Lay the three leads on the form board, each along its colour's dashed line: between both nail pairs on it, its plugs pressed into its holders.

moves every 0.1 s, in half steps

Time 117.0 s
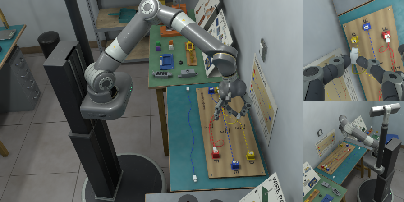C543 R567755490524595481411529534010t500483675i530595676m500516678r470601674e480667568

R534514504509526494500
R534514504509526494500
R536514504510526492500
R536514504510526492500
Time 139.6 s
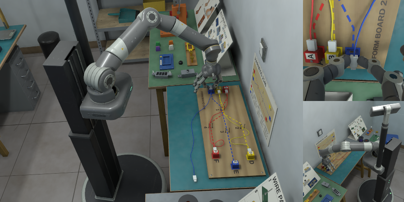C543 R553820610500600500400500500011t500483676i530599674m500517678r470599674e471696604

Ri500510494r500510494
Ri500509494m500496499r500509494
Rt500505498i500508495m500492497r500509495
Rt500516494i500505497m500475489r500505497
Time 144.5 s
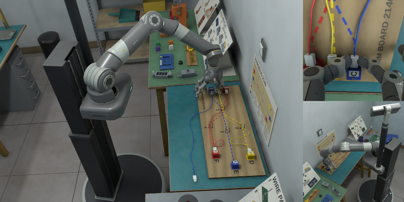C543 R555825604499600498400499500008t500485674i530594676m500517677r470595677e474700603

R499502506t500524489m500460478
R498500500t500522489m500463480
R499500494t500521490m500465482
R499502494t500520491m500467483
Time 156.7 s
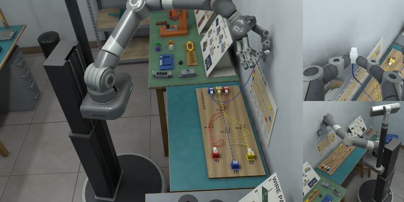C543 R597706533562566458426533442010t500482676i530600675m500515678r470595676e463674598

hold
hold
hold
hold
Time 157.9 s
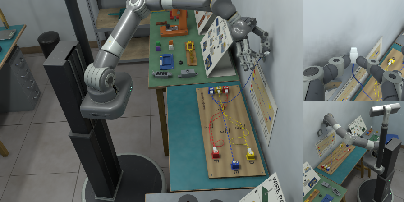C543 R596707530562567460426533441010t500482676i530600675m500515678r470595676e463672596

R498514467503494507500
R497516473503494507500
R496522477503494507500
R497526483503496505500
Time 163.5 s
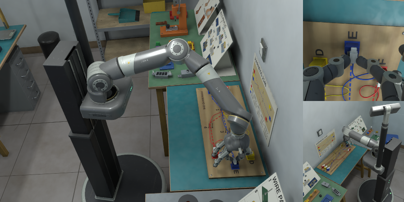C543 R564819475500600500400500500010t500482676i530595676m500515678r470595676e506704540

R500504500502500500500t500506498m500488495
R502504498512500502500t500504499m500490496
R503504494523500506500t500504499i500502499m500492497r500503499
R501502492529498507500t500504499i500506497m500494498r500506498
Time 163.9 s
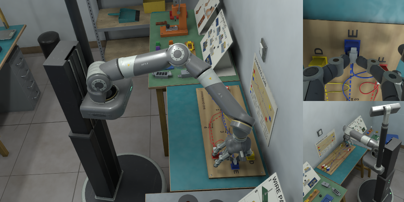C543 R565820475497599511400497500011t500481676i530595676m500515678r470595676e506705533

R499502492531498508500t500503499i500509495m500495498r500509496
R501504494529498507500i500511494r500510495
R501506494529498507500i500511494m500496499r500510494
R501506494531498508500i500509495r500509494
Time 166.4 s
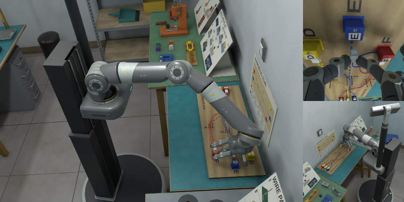C543 R565821485488591539401488498008t500483675i530598675m500515677r470602674e505712514

R500530498
R501524496i500497501r500498501
R500514498r500496502
R500504500
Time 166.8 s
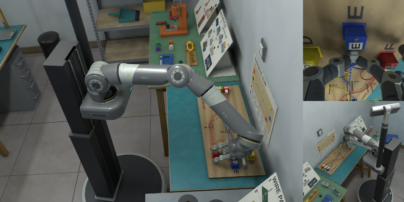C543 R565825484488591539401488498008t500483675i530595676m500515677r470599675e506716513

hold
hold
R501500492500498502500
R502498486500496502500
R501500484
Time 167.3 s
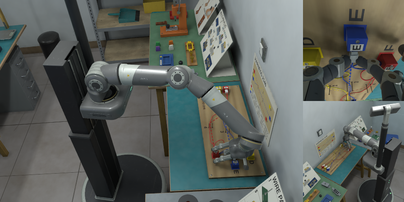C543 R566825483487591539401488496008t500483675i530594676m500515677r470598675e505718511

R499500486
R500500490
R501500492
R499500492
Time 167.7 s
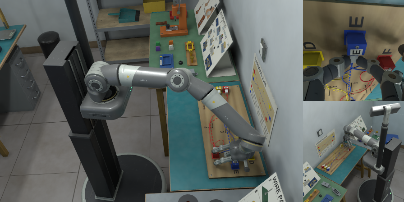C543 R566825481487591539401488496008t500483675i530594676m500515677r470598675e505719509

R498500489
R499502486
R499502484
Rm500448462r500498500
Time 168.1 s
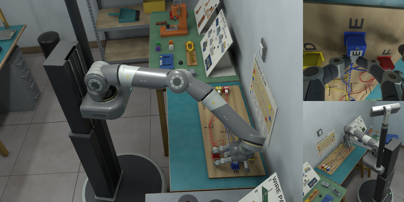C543 R566825480487591539401488496008t500483675i530594676m500515677r470598675e505720508

hold
R498502487
Rt500533482r500499500
hold
R499502486
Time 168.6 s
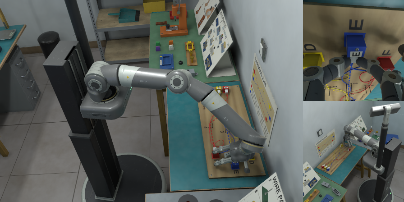C543 R566825480487591539401488496008t500483675i530594676m500515677r470595676e505720507

R499502482
R498502479
R498502477t500535480m500449464
R500504480
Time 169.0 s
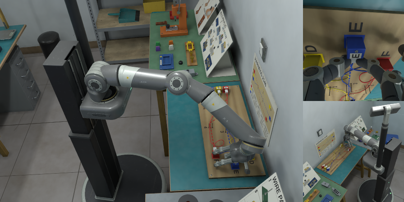C543 R566825478487591539401488496008t500484675i530594676m500515677r470594676e504721506

R500504478
hold
hold
R498502487t500530484m500453470
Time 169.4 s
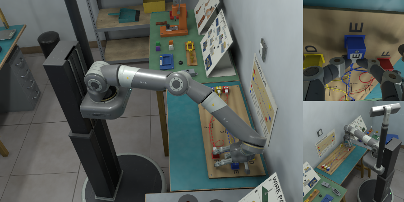C543 R566825478487591540401488495008t500484675i530594676m500515678r470594676e504722506

R499500494t500526487m500458476r500500501
R498500500t500524488m500462478
R499500506t500522490m500464481
Rt500521490m500466482r500499500
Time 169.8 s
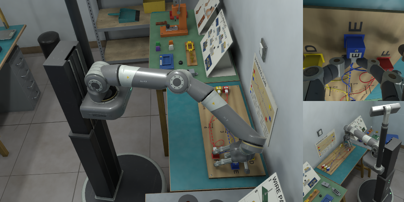C543 R566825479487591539401488496009t500483675i530594676m500515678r470595677e505720507

R499500504t500520491m500468483
R499500506m500469484
Rt500519492m500470485
hold
R500500502 B500500500
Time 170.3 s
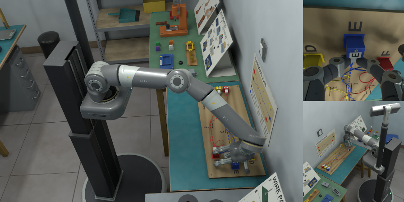C543 R566825479487591539401488496009t500483675i530594676m500515678r470594676e505719508

Rm500471485
R500500502
hold
R500500500
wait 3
Rt500518492m500472487
Rt500509497m500486495
Rt500499500m500500501
Rt500498500m500501500
Rt500497500m500502500
Rt500497500m500503499
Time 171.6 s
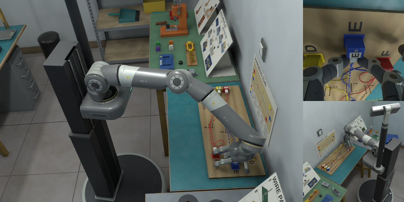C543 R566825479487591539401488496015t500480676i530594676m500518679r470594676e505720507

Rt500495500i500510495m500505499r500510495
Ri500520489m500505499r500517491
Ri500518490m500503500r500517491
Ri500515490r500516490
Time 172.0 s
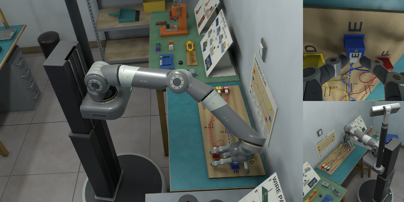C543 R566825479487591539401488496023t500476676i530612667m500522678r470610668e505720507

Ri500512491r500514489
R500488502i500510492r500512491
R499468504r500508493
R495452503496500497500i500504497
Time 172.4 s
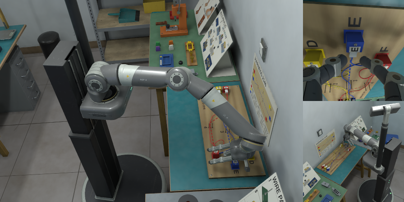C543 R566821479487591539401488496024t500475676i530622658m500522678r470623658e505717508

R487444502495500493500
R478446500492502488500r500505496
R468456496486504485500r500505496
R460462495483504481500
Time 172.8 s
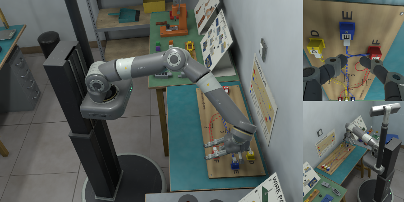C543 R560810479498595532400498499024t500475676i530624657m500522678r470623658e504700519

R454460494480506478500
R448456493478506476500
R441454491480506474500
R431454488486506475500
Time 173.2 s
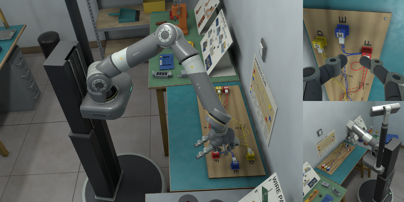C543 R549800476519597517402519503024t500475676i530624657m500522678r470624657e497680534

R420456482494506475500
R416458479500506476500
R420464482506506479500e457444470
R432470484509504481500e466460465
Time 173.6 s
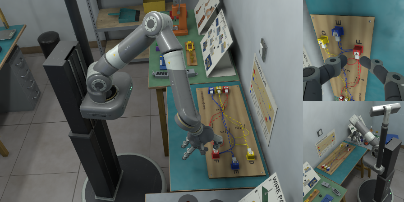C543 R532792472537591517407537508024t500475676i530624657m500522678r470625657e486664532

R451478487508502487500
R469486490505500493500
R486494498
hold
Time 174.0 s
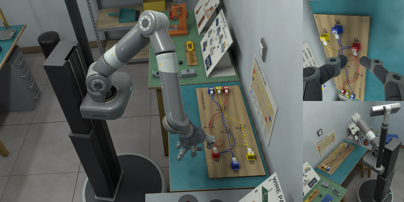C543 R527789470542589520409541509024t500475676i530624657m500522678r470625657e482660527

R500500500
hold
hold
hold
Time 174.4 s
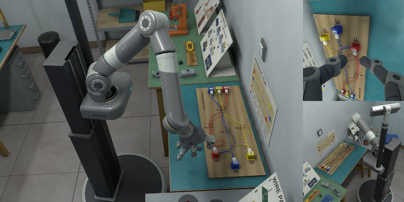C543 R526789470542589520409541509024t500475676i530624657m500522678r470625657e482660527

hold
hold
hold
hold
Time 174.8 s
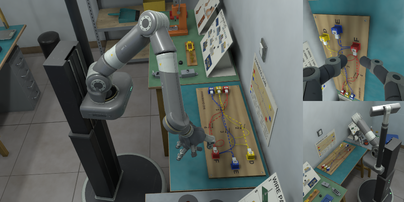C543 R526789470542589520409541509024t500475676i530624657m500522678r470625657e482660527

hold
hold
hold
hold
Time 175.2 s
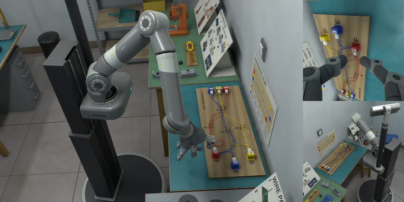C543 R526789470542589520409541509024t500475676i530624657m500522678r470625657e482660527

done
